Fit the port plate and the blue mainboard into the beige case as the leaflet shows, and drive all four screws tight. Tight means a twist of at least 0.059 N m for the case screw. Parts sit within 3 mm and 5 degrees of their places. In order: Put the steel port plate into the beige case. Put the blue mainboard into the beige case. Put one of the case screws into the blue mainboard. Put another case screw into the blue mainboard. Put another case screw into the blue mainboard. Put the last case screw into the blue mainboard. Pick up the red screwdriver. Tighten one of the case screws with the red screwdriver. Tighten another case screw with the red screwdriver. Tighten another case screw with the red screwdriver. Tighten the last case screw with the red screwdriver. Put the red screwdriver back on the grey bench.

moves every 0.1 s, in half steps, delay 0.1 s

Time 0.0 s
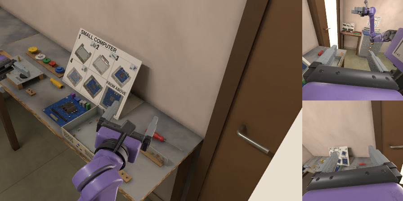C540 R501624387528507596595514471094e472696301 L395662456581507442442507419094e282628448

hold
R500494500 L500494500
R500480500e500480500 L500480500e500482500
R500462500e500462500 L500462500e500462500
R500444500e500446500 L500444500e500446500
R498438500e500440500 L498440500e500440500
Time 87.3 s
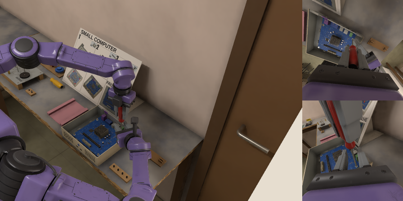C540 R485722469460531586591500542032e503675344 L486707467500600501585501448024e403641471

L498502498498656500500
L498502498498656500500
L498502498498656500500
L496502500496656500500
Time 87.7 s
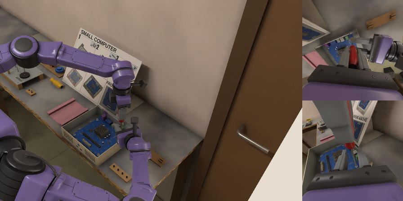C540 R485722469460531586591500542032e503675344 L486707467500600501519501402024e403641471

L496502500496656500500
L496502500496656500500
L498502500498656502500
L498502500498656502500
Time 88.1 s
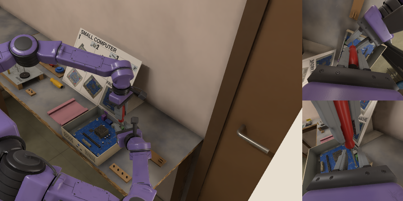C540 R485722469460531586591500542032e503675344 L486707467501600501432501427024e402640473

R500500500500500500475 L498502500500656502500
L498502500500658502500
L498502500500658502500
L498502502498656502500
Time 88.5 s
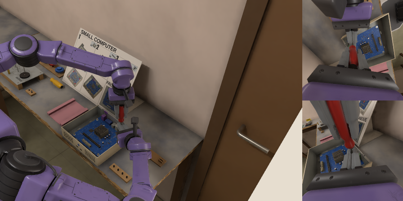C540 R485722469461531586591500542005e503675344 L486707468501600501400501502024e403640472

R498500500500498500497 L498502500500652502500
L498502500500634502500
L498502500500612500500
R498498500500500500509 L498502500500574502500
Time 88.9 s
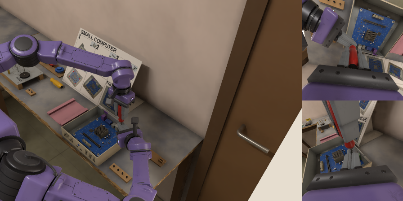C540 R485723469460531586591500542004e503675344 L486707468501600500428500569024e403640472

hold
L498502500500516502500
hold
hold
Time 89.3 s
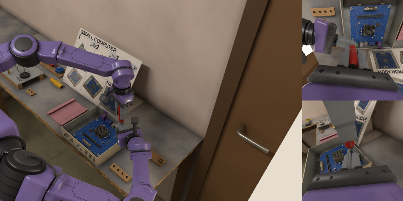C540 R485723469461532586591500542004e503675344 L486707468501600500441500581024e403640472

hold
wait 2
L498502502500500502514
hold
hold
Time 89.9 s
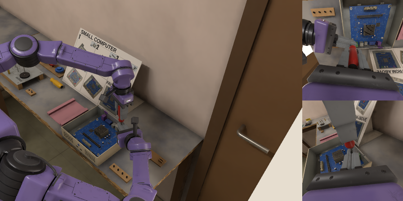C540 R485722469461532586591500542004e503675344 L486707468500600500441500581038e403640472

hold
L498498500500474500500
L498498500500430500500
L500498500500386500500
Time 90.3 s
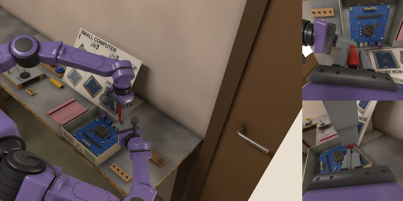C540 R485722469460532586591500542004e503675344 L486707468500600500440500580038e403641472

L500498500500360500500
L500498498500348500500
R498500500 L498498498500346500500e500494500
L498500498500344500500
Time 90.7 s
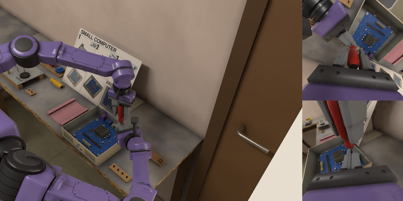C540 R485722469460532586591500542004e503675344 L486707468500600500404500527038e403641472

L500500500500344500500
L500500500500344500500
L500500500500344500500
L500500500500344502500
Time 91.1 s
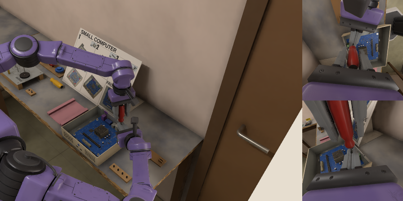C540 R485722469461532586591500542004e503675344 L486707467500600500415500447038e403640472

L498500500500344502500
L500498498500344502500
L500498498502344500500
L500498500502344500500
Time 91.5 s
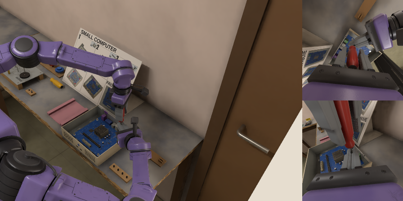C540 R485722469461532586591500542004e503675344 L486707467500600500492500400038e403641472

L498500500502344500500
L498500500500344500500
L498500500500344500500
L498500500500344500500
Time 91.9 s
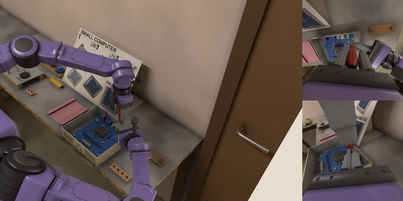C540 R485722469461532586591500542004e503675344 L486707467500600500569500427038e403641472

L498500500500344500500
L500500500500342502500
L500498500500344502500
L500498500500344502500
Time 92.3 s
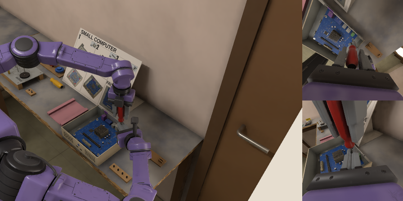C540 R485722469461532586591500542004e503675344 L486707467500600500600500503038e403642472

L500498500500344500500
L498500500500356500500
L498500500500376500500e500494500
L498500500500410500500
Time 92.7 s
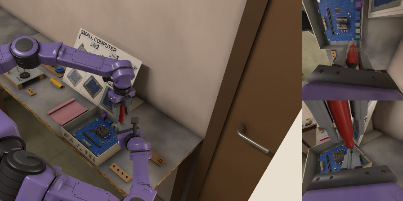C540 R485722469461532586591500542004e503675344 L486707467500600500567500574038e403642473

L500500500500446500500
hold
hold
hold
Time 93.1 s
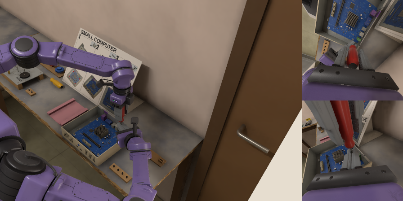C540 R485722469461532586591500542004e503675344 L486707467500600500541500591038e403642472

hold
L498498500500500500474
hold
hold
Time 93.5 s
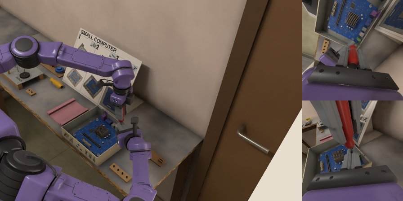C540 R485722469461532586591500542005e503675344 L486707467500600500540500591025e403642472

hold
L498500500500526500500
L498500500500570500500
L498500500500612500500
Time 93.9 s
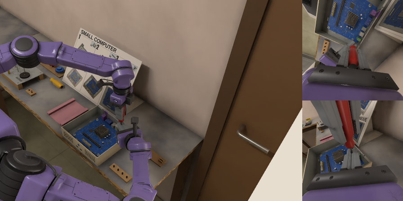C540 R485722469461532586591500542005e503675344 L486707467501600500550500586025e403641472

L498502500500640500500
L498502500500650500500
L498502500500654500500
L500500498500656500500
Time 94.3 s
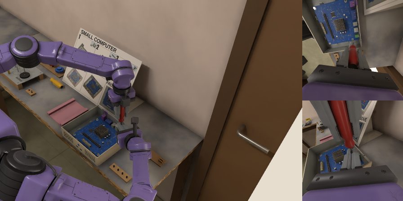C540 R485723469461532586591500542005e503675344 L486707467500600500593500538025e403641472

L500500498500656500500
L500500500500658500500
L498500500500656500500
L498500500498656498500
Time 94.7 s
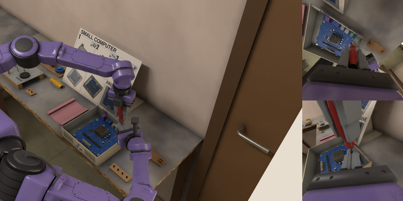C540 R485722469461531586591500541005e503675344 L486707467500600500585500447025e403641472

L498500500498656498500
L500500500498656500500
L500502498500658500500
L500502498500658500500
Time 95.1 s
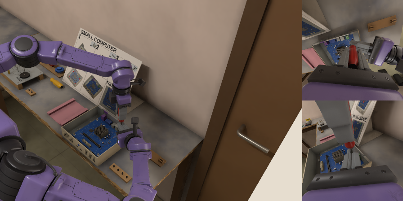C540 R485722469461531586591500541005e503675344 L486707468500600500518500402025e403641472

L500502498500656500500
L500502500498656500500
L500502500498656500500
L498502500498656500500
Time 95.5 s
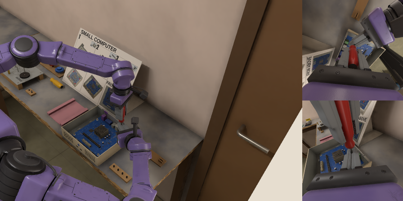C540 R485722469461532586591500541005e503675344 L486707467500600501439501421025e403641472

L498502498498656500500
L498502498498656500500
L498502498498656500500
L498502498498658502500
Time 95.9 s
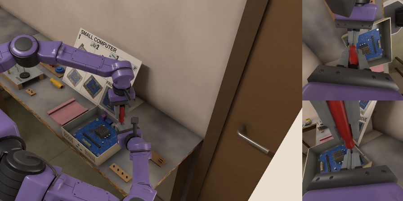C540 R485722469461532586591500542005e503675344 L486707467500600501400501492025e403640472

L498502498498658502500
L498502498498646502500
L498502498498626500500
L498502500498592500500
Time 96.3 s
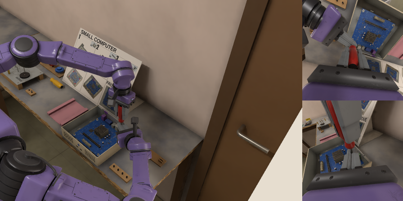C540 R485722469461532586591500542005e503675344 L486707467500600501419500559025e403640472

L498502500498556500500
hold
hold
hold
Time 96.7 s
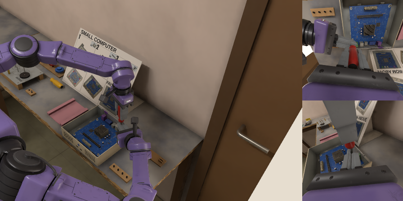C540 R485722469461532586591500542005e503675344 L486707467501600500442500582025e403640472

hold
hold
L498502498500498502515
L498502498500498502513
hold
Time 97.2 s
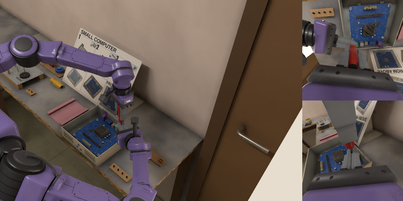C540 R485722469461532586591500542005e503675344 L486707467500600500443500582040e403641471

hold
L498498502500486500500
L498498502500444500500
L500496502500400500500
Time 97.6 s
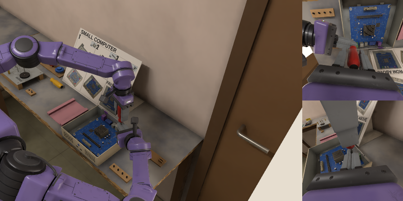C540 R485722469461532586591500542005e503675344 L486707467500600500440500580038e403641471

L500496500500366500500
L500498500500352500500
L498500500500346500500
L498500500500344500500
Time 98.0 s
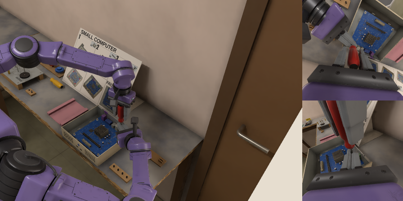C540 R485722469460532586591500542005e503675344 L486707467500600500406500535038e403641471

L498500500500344500500e500494500
L500498500500344500500
L500498500500344500500
L500498500500344500500
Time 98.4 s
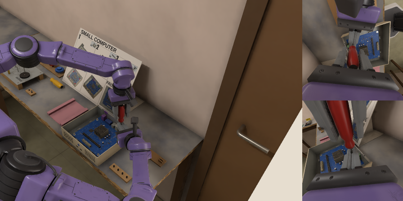C540 R485722469460532586591500542005e503675344 L486707467500600500411500454038e403640472

L500500500500344500500
L498500500500344500500
L498500500500344502500
L498500500500344502500
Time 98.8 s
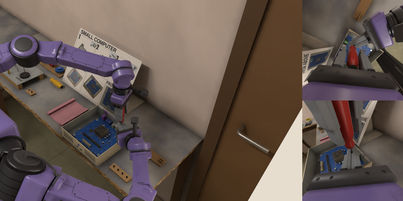C540 R485722469460532586591500542005e503675344 L486707467500600500485500401038e403640472

L500500500500344502500
L500500498502344500500
L500498498502344500500
L498498498502344500500
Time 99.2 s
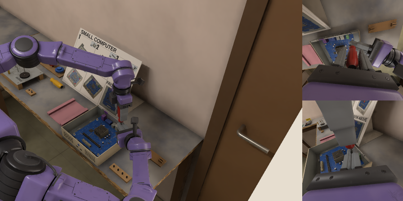C540 R485722469460532586591500542005e503675344 L486707467500600500555500416038e403641472

L498498500500344500500
L498500500500344500500
L500500500500344502500
L500500500500344502500
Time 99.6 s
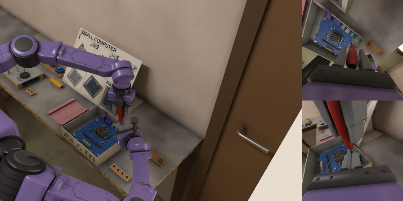C540 R485722469460532586591500542005e503675344 L486707467500600500599500484038e403641472

L500500500500344502500
L498500500500344500500
L498500500500348500500
L498500500500366500500
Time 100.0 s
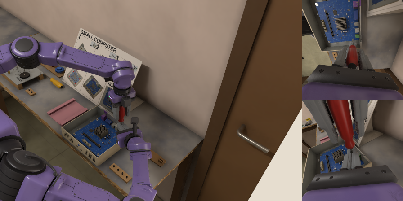C540 R485722469460531586591500542005e503675344 L486707467500600500571500571038e403642472

L500500500500406500500
L500500500500448500474
L500498500500480500500
hold
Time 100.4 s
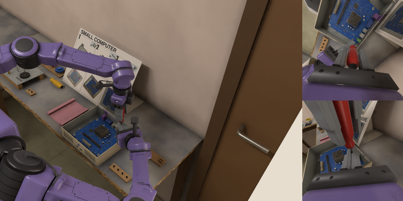C540 R485722469460531586591500542005e503675344 L486707467500600500528500596024e403642472

hold
L498498500500514500500
L498500500500556500500
L498500500500600500500
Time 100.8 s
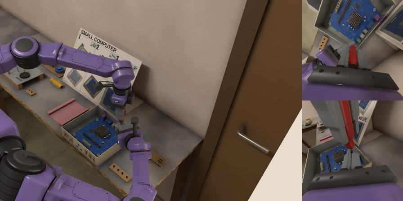C540 R485722469460532586591500542005e503675344 L486707467500600500528500596024e403642473

L498500500500634500500
L498500500500648500500
L500502500500654500500
L500502498500656500500
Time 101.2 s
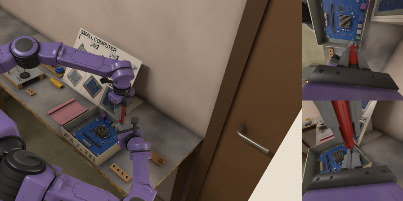C540 R485722469461532586591500542005e503675344 L486707467500600500577500564024e403642473

L500500498500656500500
L498500498500656500500
L498500500498656500500
L498500500498656500500
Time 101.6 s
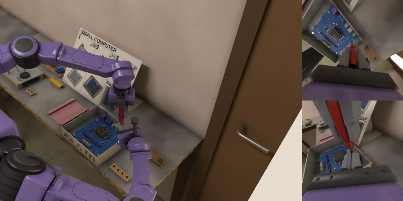C540 R485722469461532586591500541005e503675344 L486707467500600501599500486024e403642472

L498500500498656500500
L498500498500656500500
L500500498500658500500
L500502498500658500500
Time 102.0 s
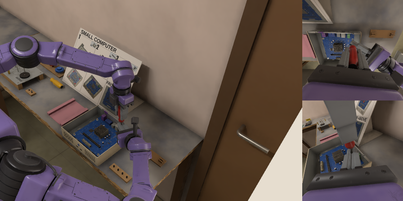C540 R485722469461531586591500541005e503675344 L486707467500600501548500412024e403641472

L500502500498658500500
L498502500498656500500
L498502500498656500500
L498502500498656500500
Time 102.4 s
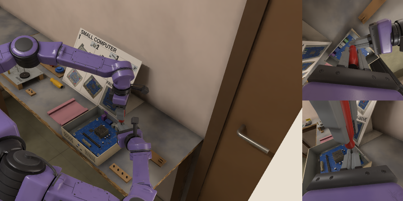C540 R485722469461532586591500541005e503675344 L486707467500600501466501406024e403641472

L500502498500656500500
L500502498500656502500
L500502498500656500500
L498502500498656500500
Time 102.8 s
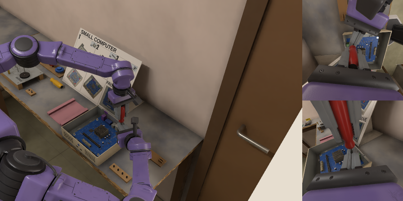C540 R485722469461532586591500541005e503675344 L486707467500600501412501452024e403641472

L498502500498656500500
L498502500498656500500
L498502500500652500500
L498502498500636502500
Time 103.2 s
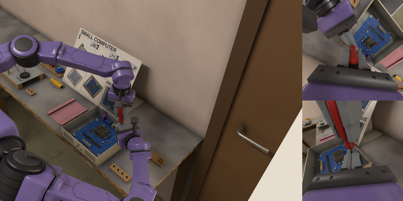C540 R485722469461532586591499542005e503675344 L486707467501600500406500533024e403641472

L498502498500594502500
hold
L498502500
hold
